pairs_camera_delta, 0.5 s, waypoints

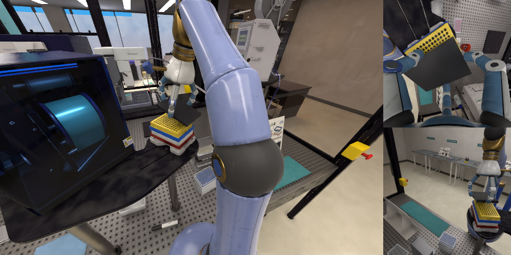R -60 -82 438, -25 70 67, 8 -67 74, 90, tips 0 -58 146, 40 21 146, -49 27 146. Base. Camera 765, 0 -82 -57

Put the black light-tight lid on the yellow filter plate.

position x=-31 y=+25 z=+7 rotation rx=-3.1 ry=+2.9 rz=-4.1 grip=-16 thumb thumb_x=-1 thumb_y=+14 thumb_z=+0 index index_x=-3 index_y=-1 index_z=-1 middle middle_x=+15 middle_y=-16 middle_z=-2 | base forward=+0 left=+0 turn_left=+0.0
